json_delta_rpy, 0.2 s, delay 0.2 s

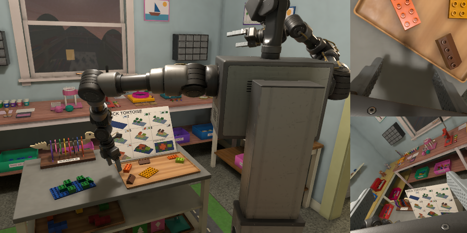R 488 34 696, 55 82 -16, 71 -56 -43, 110. L 312 621 75, 17 -17 -97, -70 -71 0, 76. Base. Camera -878 341 738, 95 -2 -31, -1 -100 2

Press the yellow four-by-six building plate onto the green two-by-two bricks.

{"left": {"position": {"x": 15.4, "y": -45.5, "z": -2.2}, "rotation": {"roll": -3.1, "pitch": -4.0, "yaw": 3.4}}}
